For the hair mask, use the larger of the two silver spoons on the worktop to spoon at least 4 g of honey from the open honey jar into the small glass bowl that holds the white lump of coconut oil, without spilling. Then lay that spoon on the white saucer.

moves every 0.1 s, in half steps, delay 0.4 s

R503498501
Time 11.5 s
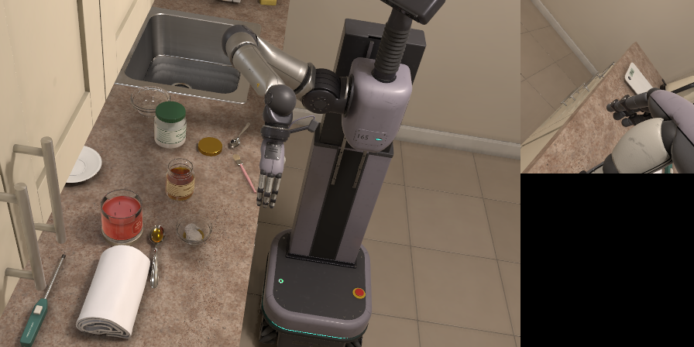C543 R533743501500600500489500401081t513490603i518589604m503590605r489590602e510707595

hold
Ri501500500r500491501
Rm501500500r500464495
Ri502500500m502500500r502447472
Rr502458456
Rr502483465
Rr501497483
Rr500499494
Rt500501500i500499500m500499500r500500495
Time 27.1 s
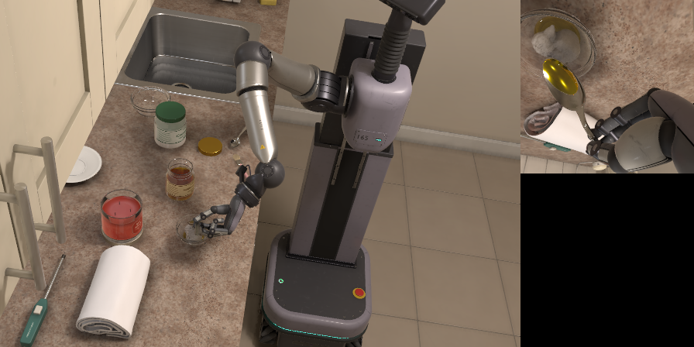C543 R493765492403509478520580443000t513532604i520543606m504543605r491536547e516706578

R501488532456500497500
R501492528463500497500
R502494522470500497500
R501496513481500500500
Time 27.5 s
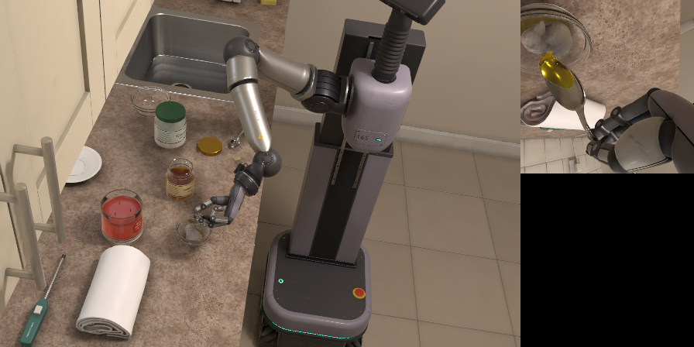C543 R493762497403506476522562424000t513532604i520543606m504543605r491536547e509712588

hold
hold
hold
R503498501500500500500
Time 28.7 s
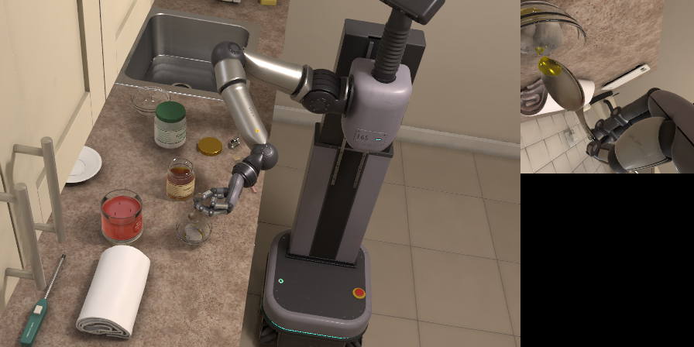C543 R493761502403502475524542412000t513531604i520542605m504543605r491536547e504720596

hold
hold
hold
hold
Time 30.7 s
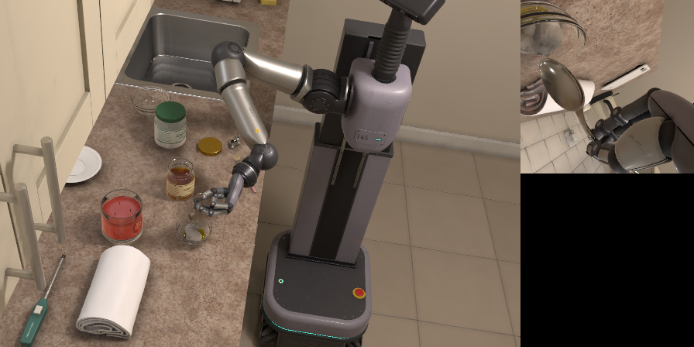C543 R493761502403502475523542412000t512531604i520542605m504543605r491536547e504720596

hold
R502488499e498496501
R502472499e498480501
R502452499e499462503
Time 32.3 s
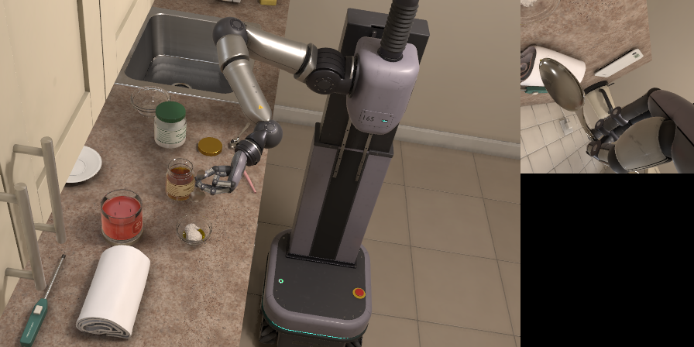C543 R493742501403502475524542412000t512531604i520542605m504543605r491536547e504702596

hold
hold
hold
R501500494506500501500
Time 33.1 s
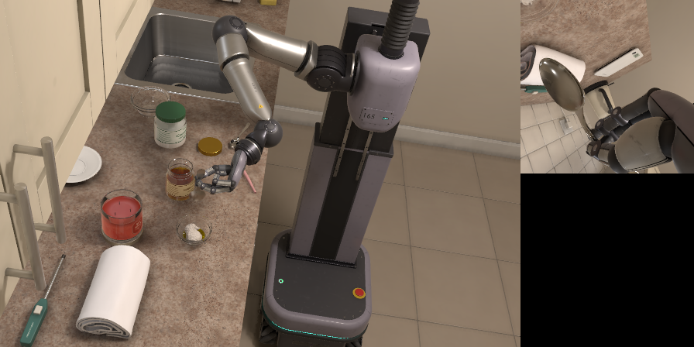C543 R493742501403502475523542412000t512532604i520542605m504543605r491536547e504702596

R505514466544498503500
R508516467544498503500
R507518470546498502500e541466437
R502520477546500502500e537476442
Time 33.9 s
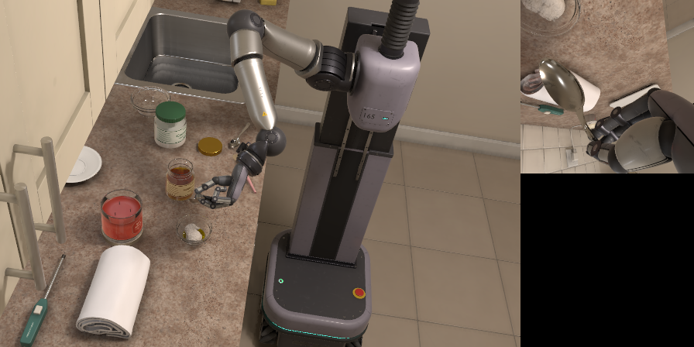C543 R493746494403508476522571433000t512532604i520542605m504543605r491536547e513689581

R470526554542514500500
R465524566538516500500e493506504
R465522576535516500500
R461520585531516500500
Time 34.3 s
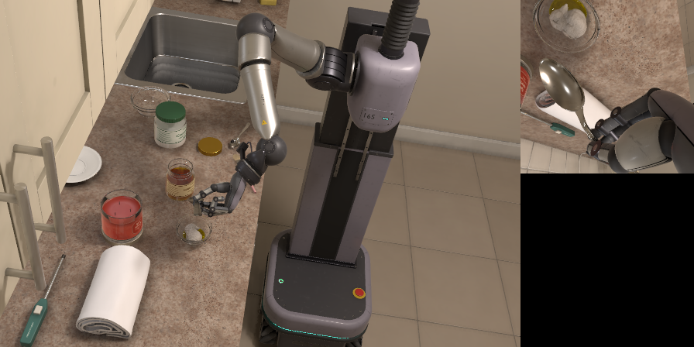C543 R491751494402512482519587455000t512532604i520542605m504543605r491536547e519686573

R461518592527514498500
R462516594522514498500e478504544
R463514589520512497500e479504546
R471510574516512499500e482506539
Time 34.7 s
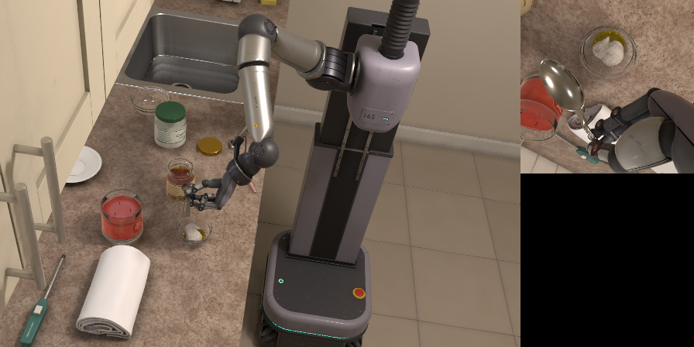C543 R485755505401515493516595474000t512532604i520542605m504543605r491536547e518686574

R477508559512508500500
R489504535507506500500
R494500518
hold
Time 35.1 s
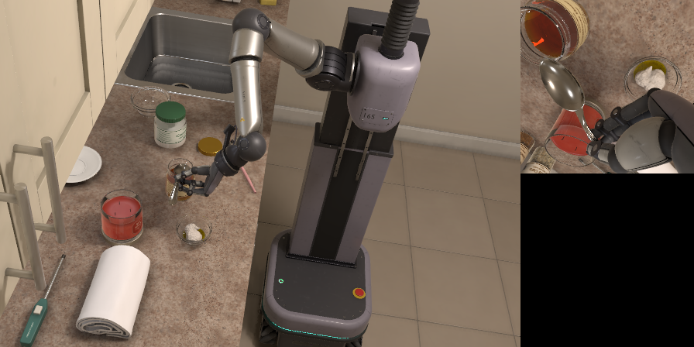C543 R478758520401516503516598485000t512532604i520542605m504543605r491536547e514687582

hold
hold
R505504504489504505500
R508508509477506509500
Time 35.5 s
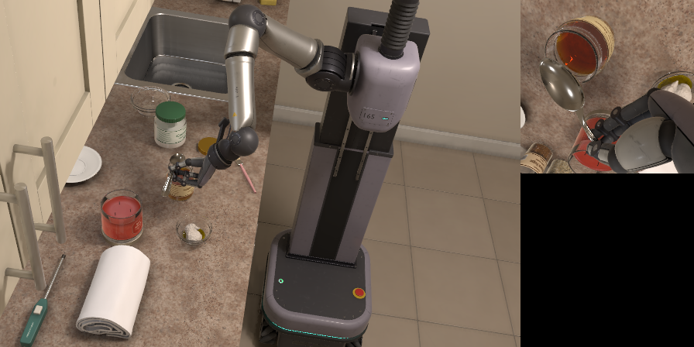C543 R476759526401516506515598489000t512532604i520542605m504543605r491536547e513687584

R508512516460510515500
R506510522448514518500e485512533
R505506527437520520500e488506533
R503500528430522520500e503490520
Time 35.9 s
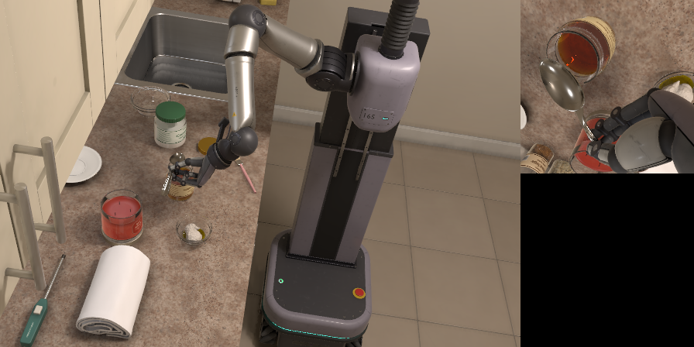C543 R476759526401515507514598486000t512532604i520542605m504543605r491536547e513687585

R502498527429522522500e514478501
R503498524434522522500e519476486
R504502521442520520500e515486479
R502508518453516515500e512494474
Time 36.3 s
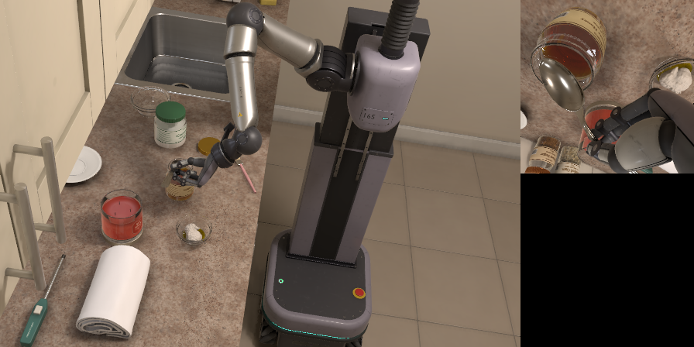C543 R476761530401508512502591458000t512532604i520542605m504543605r491536547e512687589

R501516513467510511500e505502471
R501520509481506507500e504506469
R503524505490504504500e503508470
R504524502495502503500e503510470
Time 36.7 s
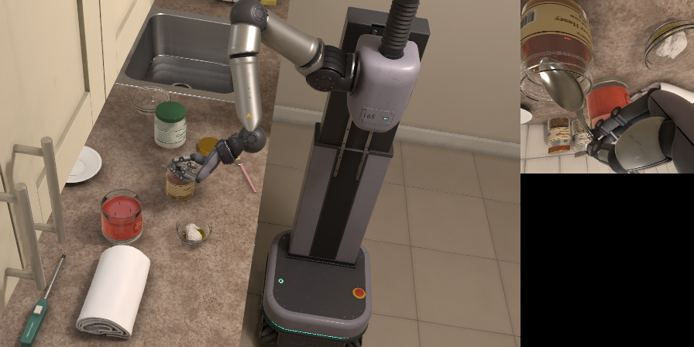C543 R476761534403503522486569429000t512532604i520542605m504543605r491536547e514685587

R504522502497502502500
R503518501497502502500
R503512501
hold
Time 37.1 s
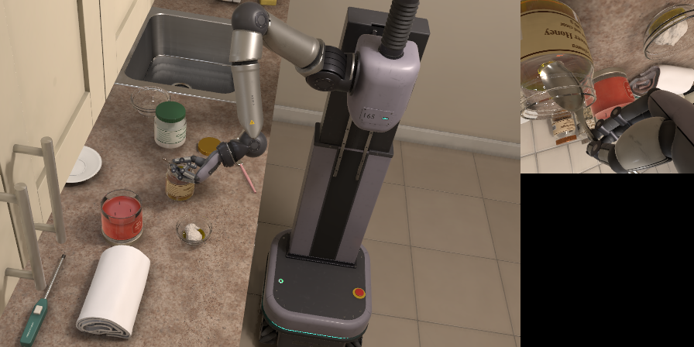C543 R476764536403502525481559422000t512532604i520542605m504543605r491536547e515685583

hold
hold
hold
hold
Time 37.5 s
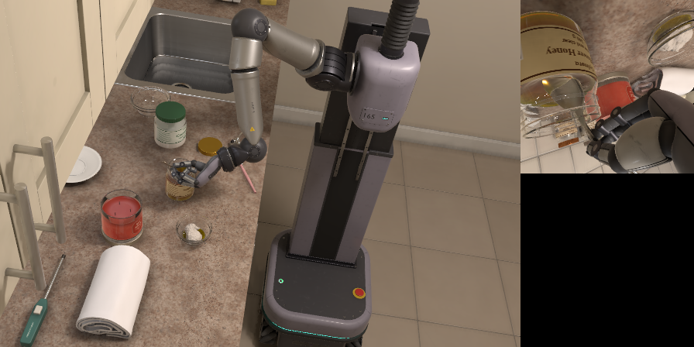C543 R476768536404502527479557421000t512532604i520542605m504543605r491536547e515687579

hold
hold
hold
hold
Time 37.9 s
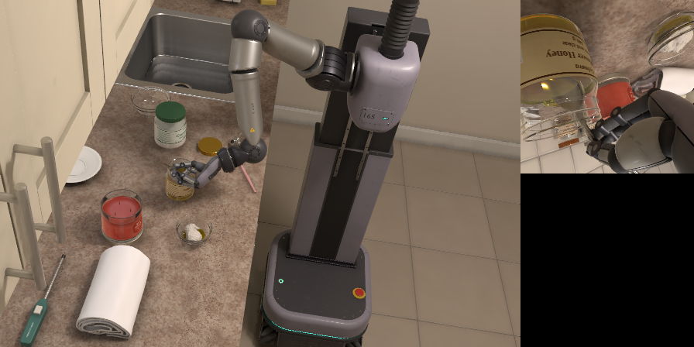C543 R477768536404502527479557421000t512532604i520542605m504543605r491536547e515688579

hold
hold
hold
R502496499503498498500
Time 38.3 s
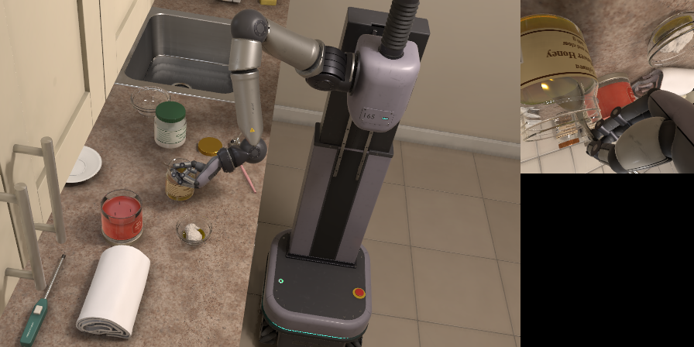C543 R477768536404502527479558421000t512532604i520542605m504543605r491536547e515688579

R500484488529490489500
R499474475557480479500
R502470461590470470500e562438476
R508480455609464468500e569450452
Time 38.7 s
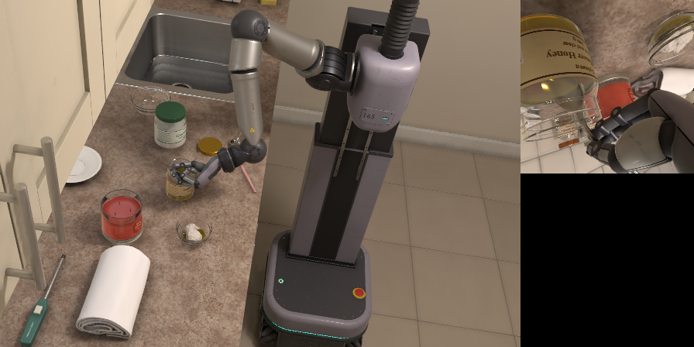C543 R477768536404502527479558421000t512532604i520542605m504543605r491536547e515687579

R517500459620460470500e563478431
R521520466622460474500t502514495i498492497m500496499e548506418
R519528481601468480500
R513526490572482486500
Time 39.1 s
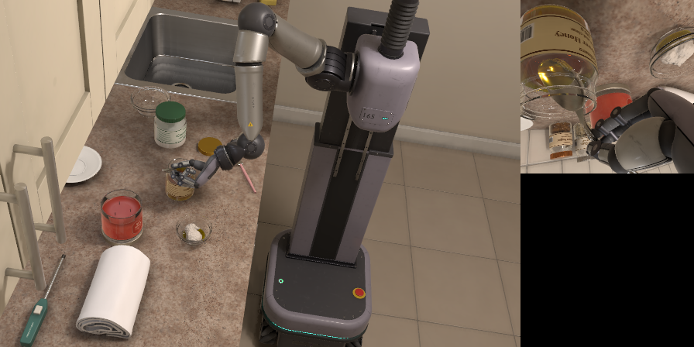C543 R476765532402505517494583444000t512532604i520542605m504543605r491536547e523679576

R506516499538492493500
hold
hold
hold
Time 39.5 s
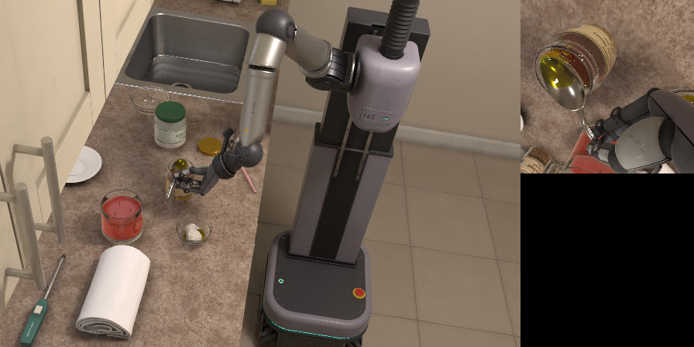C543 R479768527401512502512599505000t512532604i520543606m505544606r491536547e530681565

Rm500495497
hold
hold
hold
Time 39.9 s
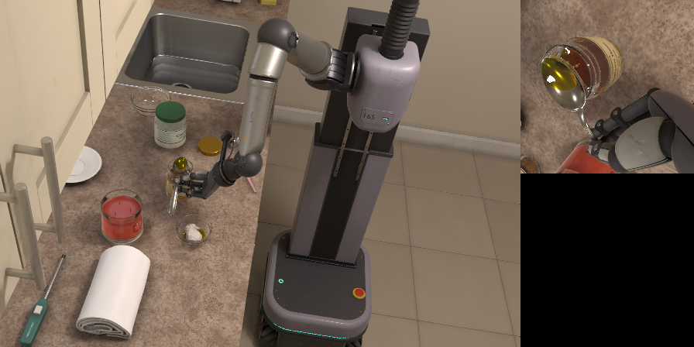C543 R479769526401514502514598517000t512532604i520543606m505544606r491536547e530682563

hold
hold
hold
hold
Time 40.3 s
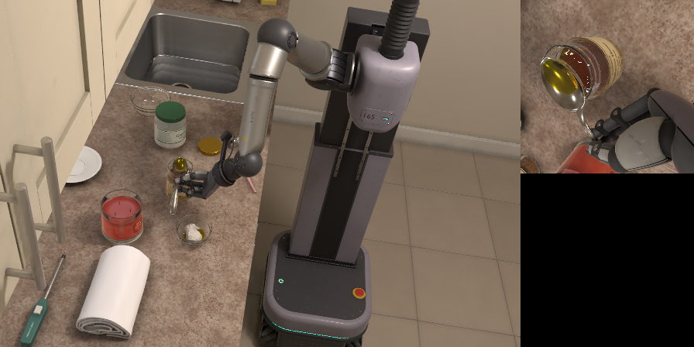C543 R479769526401514502514598516000t512532604i520543606m505544605r491536547e530682563

hold
hold
hold
hold
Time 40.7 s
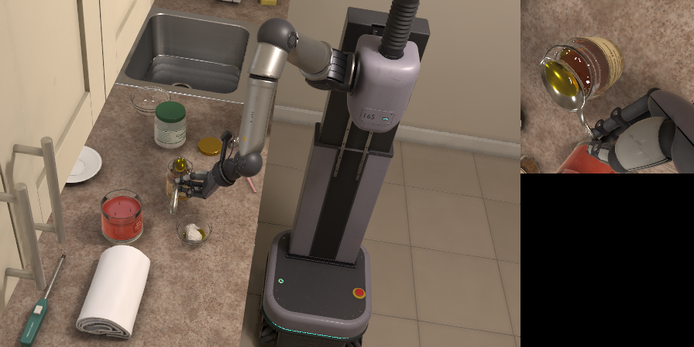C543 R479769526401514502514598516000t512532604i520543606m505544605r491536547e530682563

hold
hold
hold
hold
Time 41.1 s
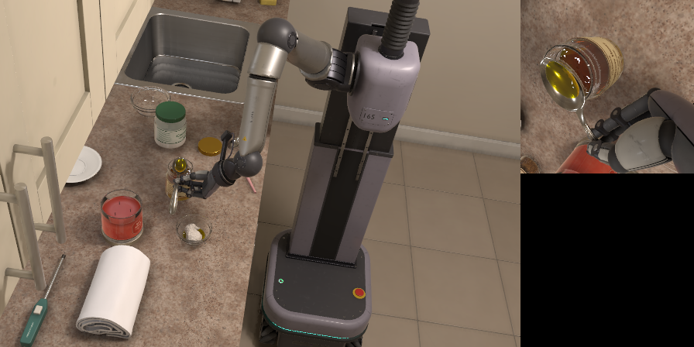C543 R479769526401514502514598516000t512532604i520543606m505544605r491536547e530682563

hold
hold
hold
hold
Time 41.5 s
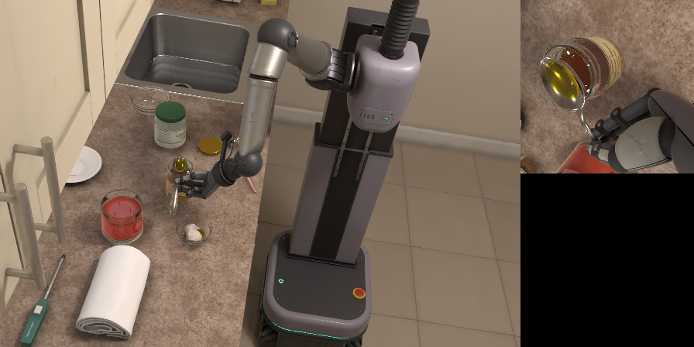C543 R479769526401514502514598516000t512532604i520543606m505544605r491536547e530682563

hold
hold
hold
hold
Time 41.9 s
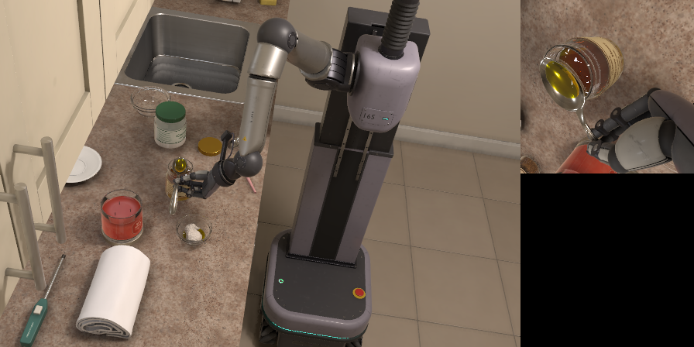C543 R479769526401514502514598516000t512532604i520543606m505544605r491536547e530682563

hold
hold
R507496484
R514494466t503513495m500494497
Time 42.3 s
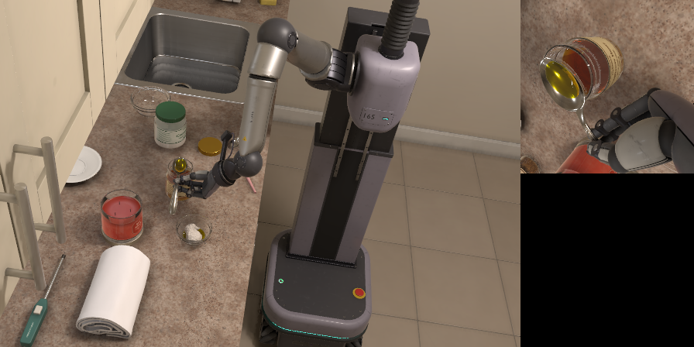C543 R479769526401514502514598516000t512532604i520543606m505544605r491536547e530682563

R522490437499500498500
R528488417496500498500e511524465
R532488400e514532458
R534492395493500497500
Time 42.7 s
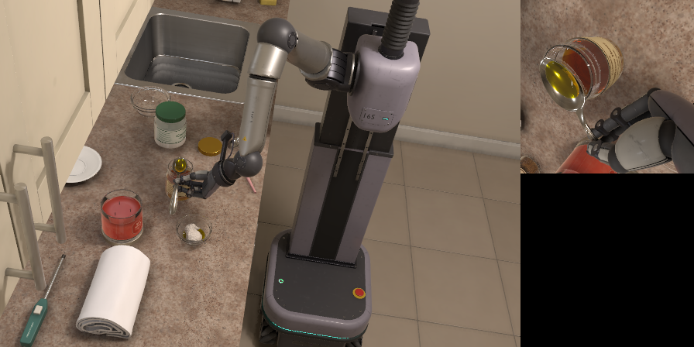C543 R479769525401514502514598516000t512532604i520543606m505544605r491536547e530682562

R532502396492498498500
R531510398489498497500
R529520409488498500500
R526524420488500500500
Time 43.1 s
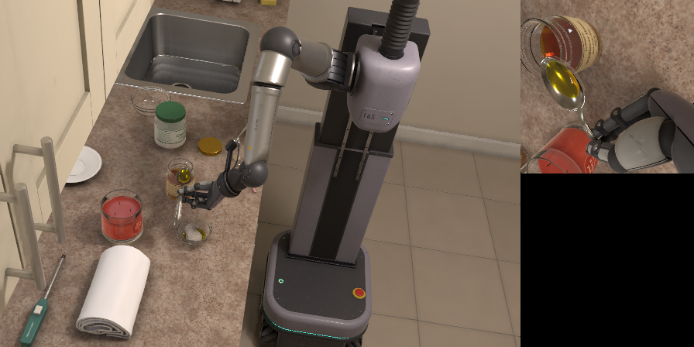C543 R483768512401515502515598515000t513532604i520543606m506543605r491536547e533687555

R520524438489500502500
R517518452491500501500
R511510472
hold
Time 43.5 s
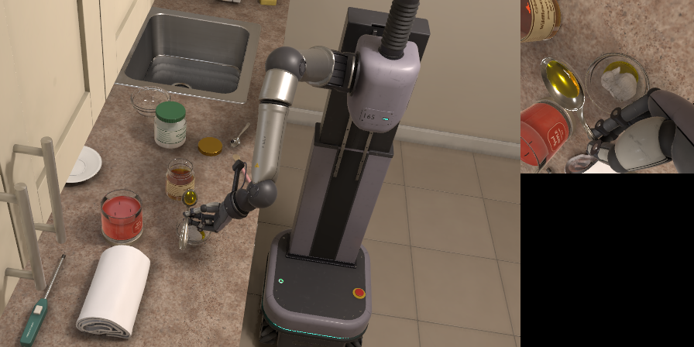C543 R488770495401516500516598510000t513532604i520543606m506543605r491536547e538695546

hold
hold
hold
hold
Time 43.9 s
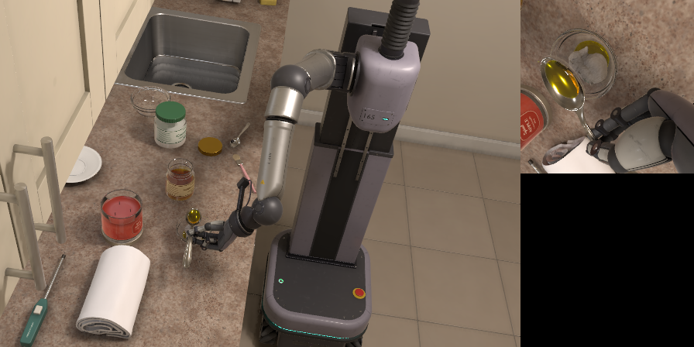C543 R491773487401515500515599505000t513532604i520543606m506543605r491536547e540700543

hold
R502496503
hold
hold
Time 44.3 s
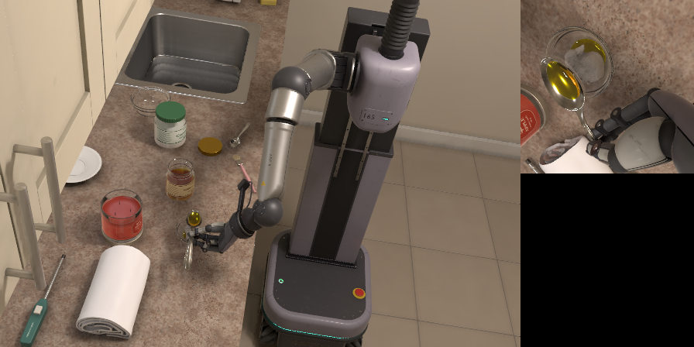C543 R491773487401516500515599505000t513532604i520543606m506543605r491536547e540700543

R501496502
hold
hold
hold
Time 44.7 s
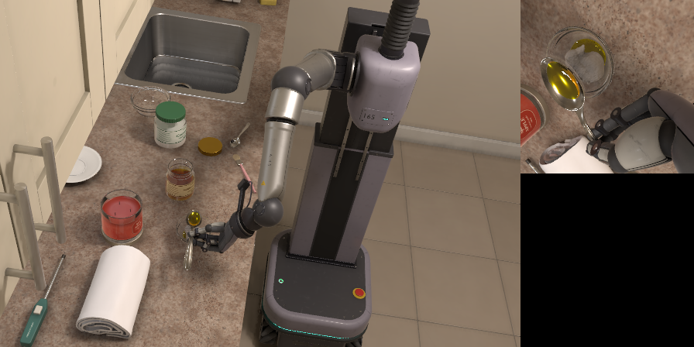C543 R491773487401515500515599505000t513532604i520543606m506543605r491536547e540700543

hold
hold
hold
hold
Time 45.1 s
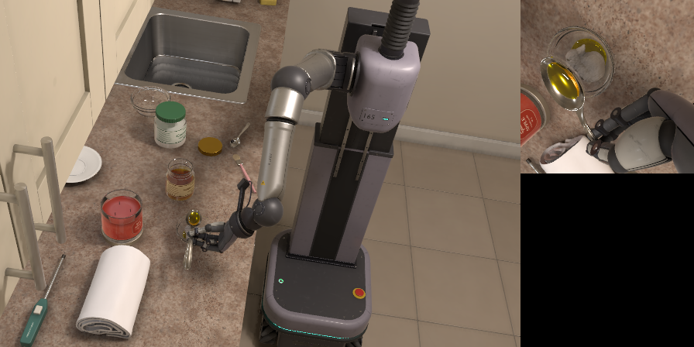C543 R491773487401516500515599505000t513532604i520543606m506543605r491536547e540700543

hold
hold
hold
hold
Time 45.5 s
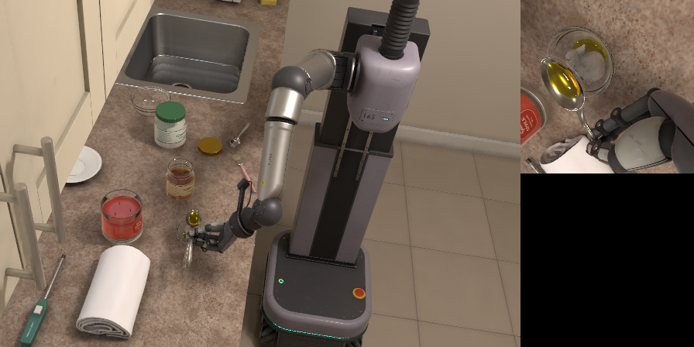C543 R491773487401516500515599505000t513532604i520543606m506543605r491536547e540700543

hold
hold
hold
R503494501491500501500
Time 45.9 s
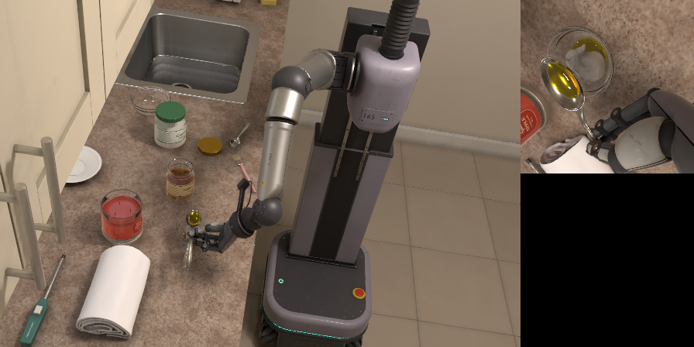C543 R491773487401516500515599505000t513532604i520543606m506543605r491536547e540700543

R503490501484500501500
R503486501471500502500e493470519
R502484503463500504500e492464521
R502482503455500504500e496458524
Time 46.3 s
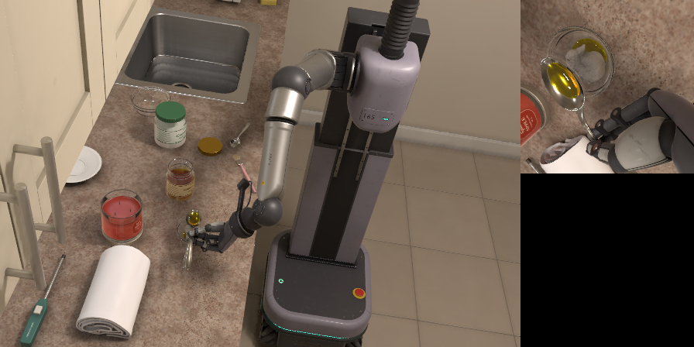C543 R491773487401516500515599505000t513532604i520543606m506543605r491536547e540700543

R503480505453500503500
R504482507453498503500
R505482511453498503500
R505482516453500503500
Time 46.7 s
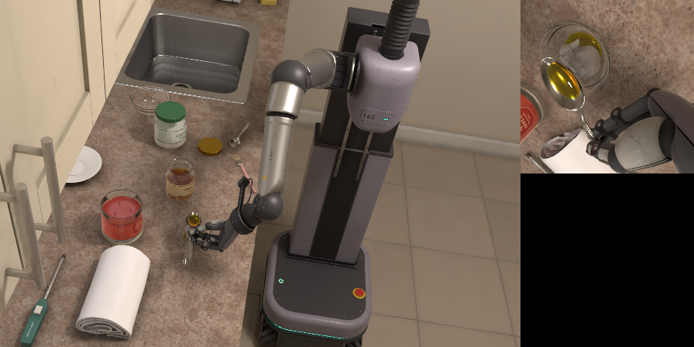C543 R491771487401514498514598489000t513532604i520543606m506543605r491536547e539694546

R504482518454500502500
R504480521454500502500
R503478524453500503500t503513496m499493497
R505478527452500502500e469482538
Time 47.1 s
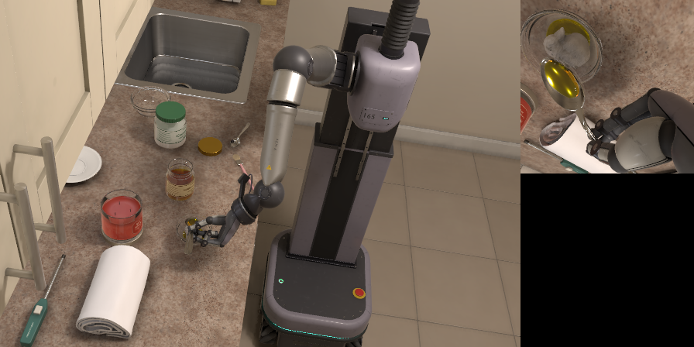C543 R491768488401511493513592463000t513532604i520543606m506543605r491536547e541687549

R504478530450500503500
R504482530451500504500
R504482530451500504500
R507486531453500503500
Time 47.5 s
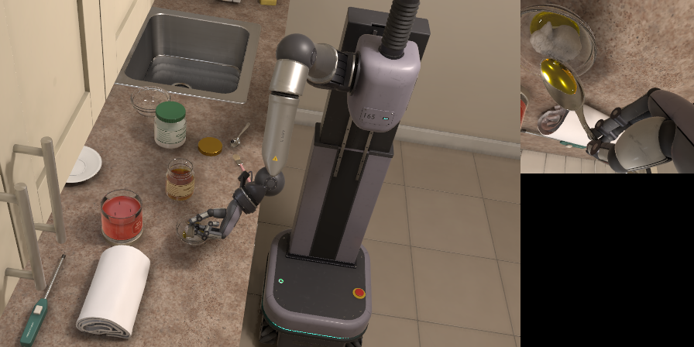C543 R491765491401508491512579440000t513532604i520543606m505543605r491536547e539683554

R507488531454500502500
R505490527460500504500
R505492523469500503500
R502494515480500503500
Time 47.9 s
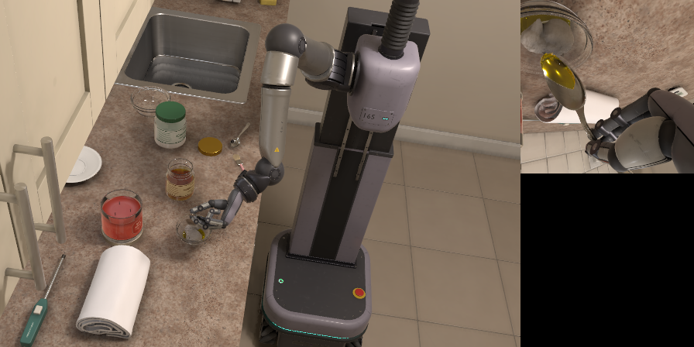C543 R491762496401503490510560421000t513531605i520543606m505543605r491536547e532682560

hold
R502498503
hold
hold
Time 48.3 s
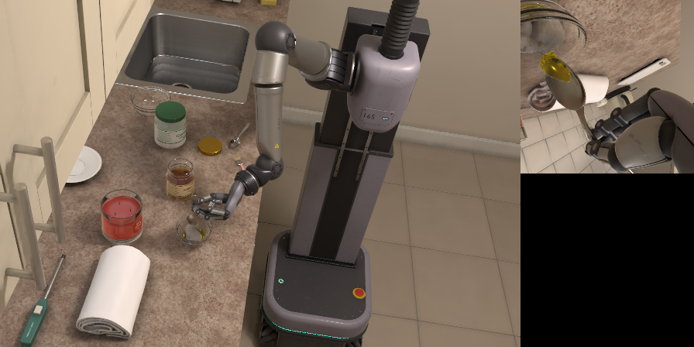C543 R492761500401500489510542410000t513531605i520543606m505543605r491536547e528684562

R503498501
hold
Rt502514495i498493497
hold
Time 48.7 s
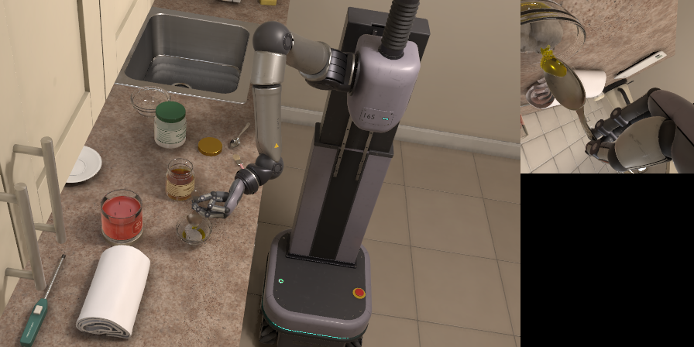C543 R492761501401500489510539409000t513531605i520543606m505543605r491536547e528684563

hold
hold
hold
hold
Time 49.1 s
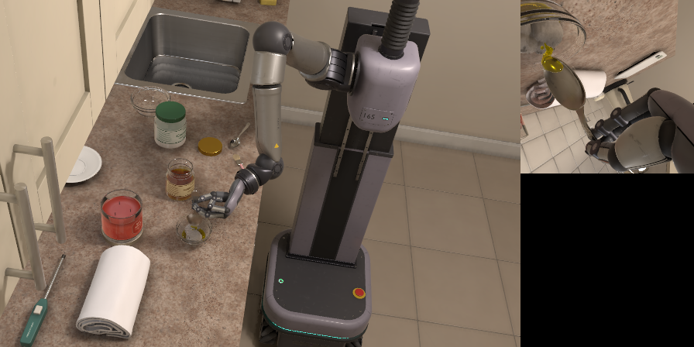C543 R492761501401500489510539409000t513531605i520543606m505543605r491536547e528684563

hold
hold
hold
hold
